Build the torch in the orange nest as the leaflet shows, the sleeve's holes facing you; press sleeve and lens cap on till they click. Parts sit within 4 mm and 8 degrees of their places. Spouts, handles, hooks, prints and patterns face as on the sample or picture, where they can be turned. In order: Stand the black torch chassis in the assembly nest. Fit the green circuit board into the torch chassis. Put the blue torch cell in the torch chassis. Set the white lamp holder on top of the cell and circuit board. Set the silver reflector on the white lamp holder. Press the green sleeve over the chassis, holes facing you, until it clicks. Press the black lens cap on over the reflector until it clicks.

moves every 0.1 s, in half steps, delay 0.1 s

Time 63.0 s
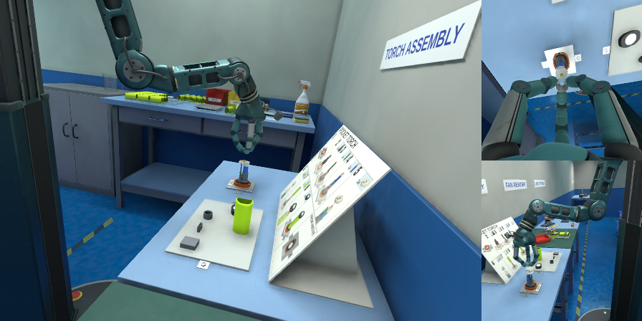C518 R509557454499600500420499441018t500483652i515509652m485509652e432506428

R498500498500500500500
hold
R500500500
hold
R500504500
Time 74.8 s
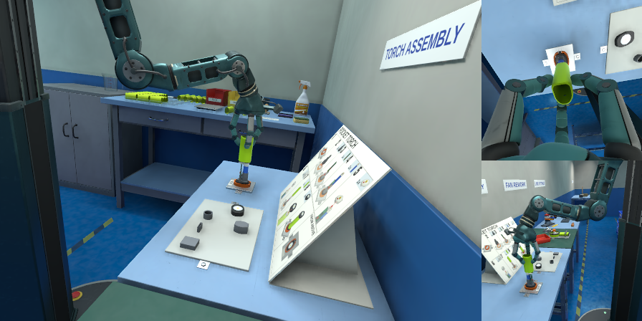C518 R509553455501600498420500440031t500477652i521512651m481511652e431506428

R500510500i488490494
R500508500i488490494
R500504500i488490494
Ri488490494
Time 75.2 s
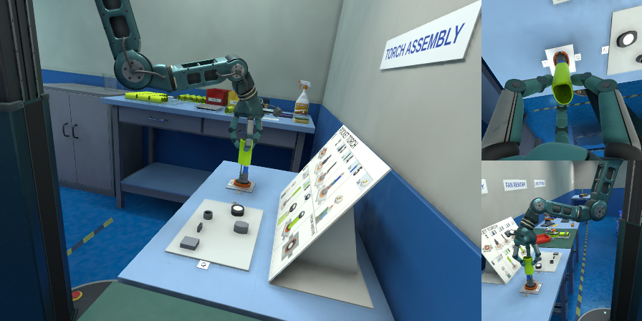C518 R508555455501600498420500440031t500477652i521512651m481511652e431506428

Ri488490494
Ri488490494
R500508500i488490494
R500524500i488490494
R500542500i488490494
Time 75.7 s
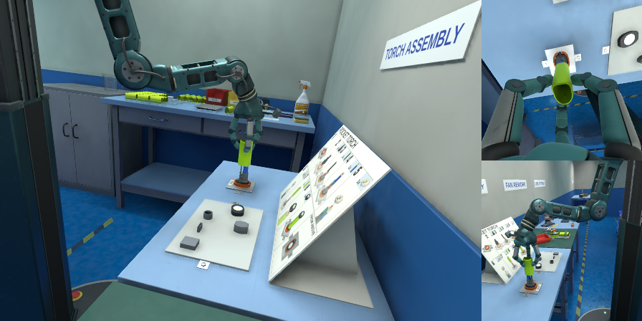C518 R508557455501600498420500440031t500477652i521512651m481511652e431506428

R502552500i488490494
R502548500i488490494
R502538500i488490494
R500530500i488490494
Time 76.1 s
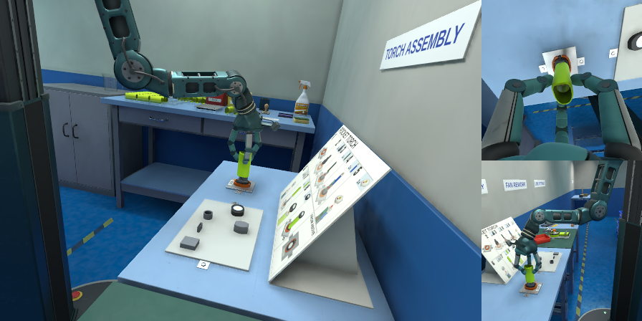C518 R509567455501600498420499440031t500477652i521512651m481511652e430506428

R500520500i488490494
R500510500i488490494
Ri488490494
Ri488490494
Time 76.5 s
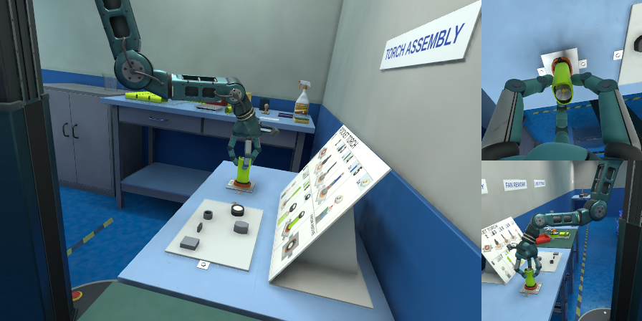C518 R509570455501600498420500440031t500477652i521512651m481511652e431506428

Ri488490494
R500502500i488490494
Ri488490494
Ri488490494
R498504498t500515494i482486490m518490491
R498508498t500517492i480485488m520488488
R498512500i480485488m521488489
R496514500i479484488
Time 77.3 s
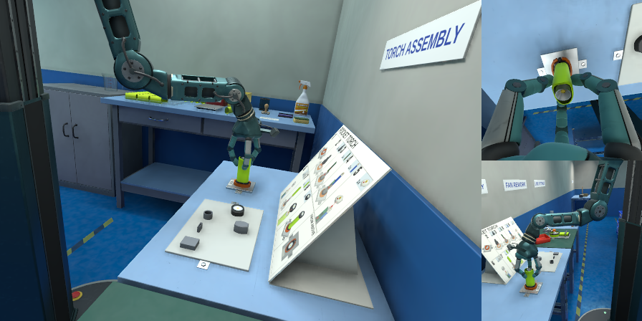C518 R509571455501600498420500440030t500477652i521512651m481511652e431506428

R496516498i479484488m520489490
Ri480484488
Ri480484488
Ri480484488
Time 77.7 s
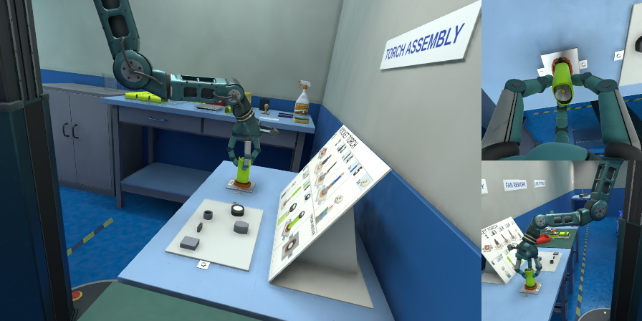C518 R509571455502600499420501440029t500478651i521512651m481511651e431506428

Ri480484488
R496518498t501521490i474481483m525486485
R494524498t501522489i473481482m526485484
R494526498t501522489i473481482
Ri472484484m527484483
hold
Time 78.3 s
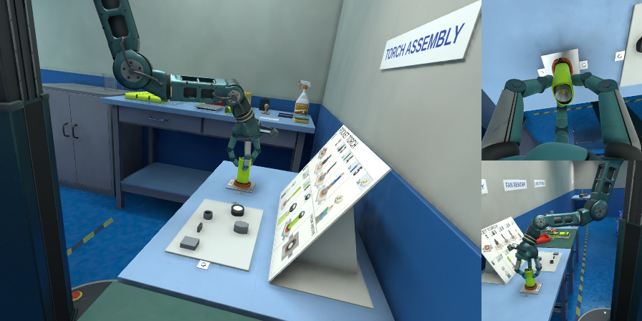C518 R509571455503600499420501440028t500478651i521512651m482510651e431506428

hold
R496514498t500511495i485491493m515492493
R498506498t500499500i499500500m501500500
R500504500i501500500m499500500
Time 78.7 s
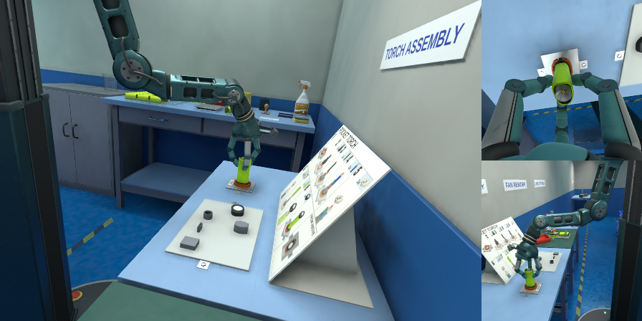C518 R509571455502600499420501440029t500477651i521512651m482511651e431506428

R500502500t500499500m499501500
Rt500499500i501501500m499501500
Rt500498500i501501500m498501500
Rt500493500i505503500m493504500
Rt500492501i505503501m493504501
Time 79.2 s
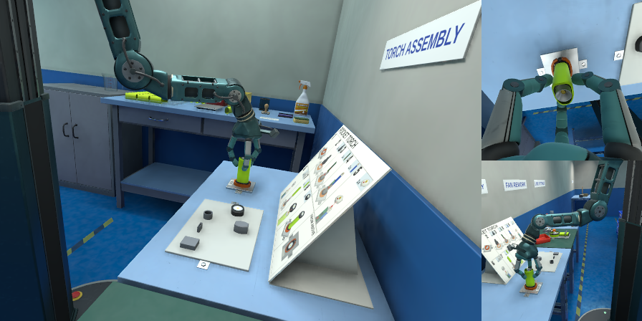C518 R509571455501600498420500440035t500475651i524514651m479512651e431506428

Ri504502501
Rt500498501i501501501
R500498500t500499500i501501500m497501500
R500484500t500499500m498501500
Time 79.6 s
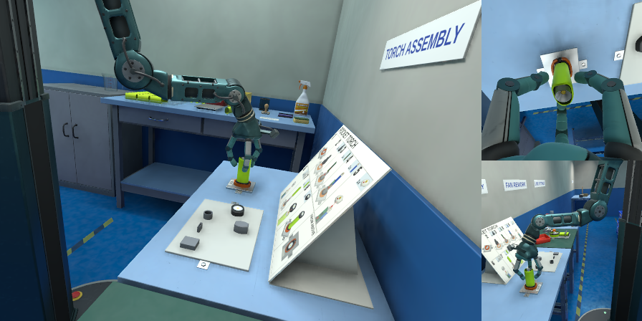C518 R509571455501600498420500440048t500467652i528516652m473516652e431506428

R500466500
R500452500
R500448494
R498458472500508500500
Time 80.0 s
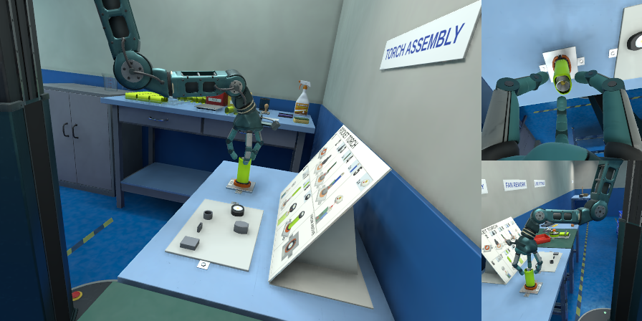C518 R509564455501600498420500439050t500466652i529517652m471517652e430506428

R494478446500518500500
R493504422502528502500
R493528410502532502500
R493544408500534500500
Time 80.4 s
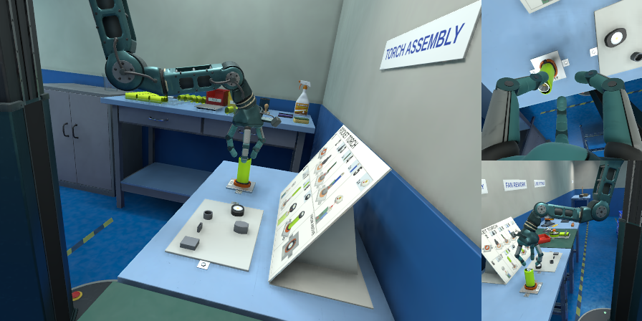C518 R508561442500600499412500452051t500466652i529517652m471517652e427507425

R493554410500536500500
R495558414500536500500
R495558414500534500500
R495550418498532500500
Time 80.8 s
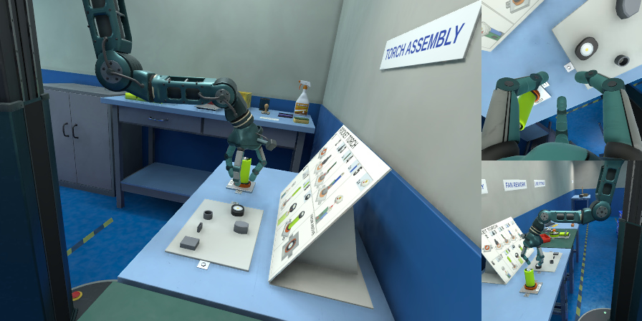C518 R506572423500600500403500477051t500466652i529517652m471517652e424508422

R497540428498528500500
R496526446500522500500
R498516464500514500500
R500506482
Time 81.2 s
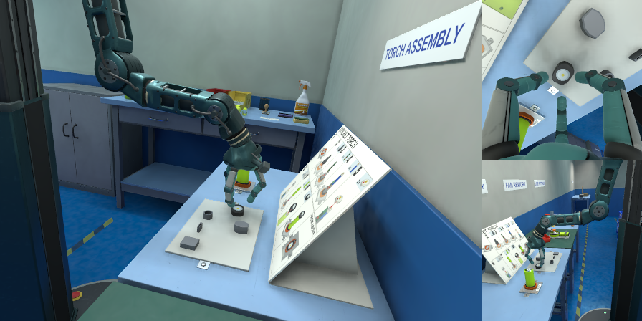C518 R505580409499600501400500496051t500466652i529517652m471517652e425507420

hold
hold
hold
R500514500
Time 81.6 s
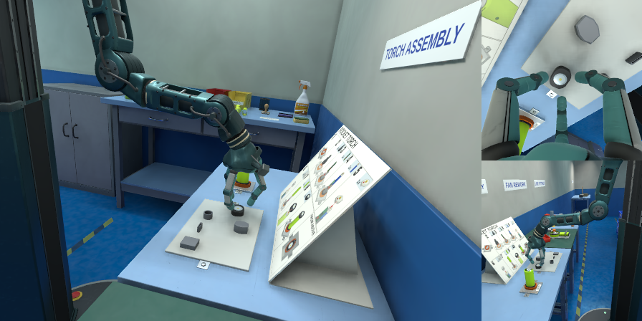C518 R505580407500600500400500497051t500466652i529517652m471517652e425507419

R500528500
R500528500
R500518500
R498510500
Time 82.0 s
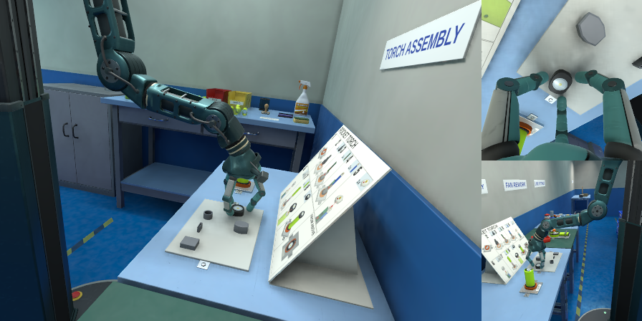C518 R505585407499600500400499497051t500466652i529517652m471517652e426507419

hold
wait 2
Rt500502500i498499500m501499500
Rt500505500i496498500m503498500
hold
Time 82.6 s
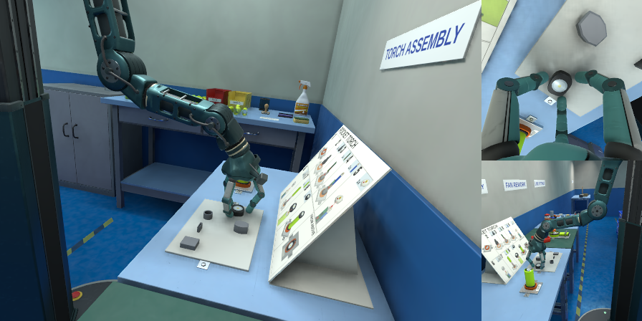C518 R505586407500600500400500497050t500467652i529517652m471517652e426507419

Rt500505500i496498500m503498500
Rt500505500i496498500m503498500
Rt500505500m503498500
Rt500501500i499500500m500500501
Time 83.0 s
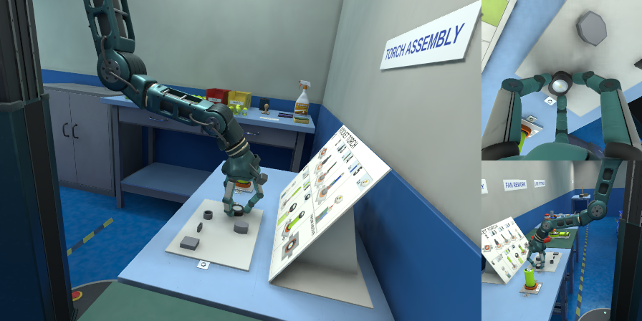C518 R505586407500600500400500497041t500472652i525514652m475515652e426507419

Rt500505498i494496498m506496498
Rt500510496i487493495m513493495
Rt500513494i483490492m517491492
hold
Ri486492493m514492493
Rt500513495m513492494
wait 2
R502486504500498500500
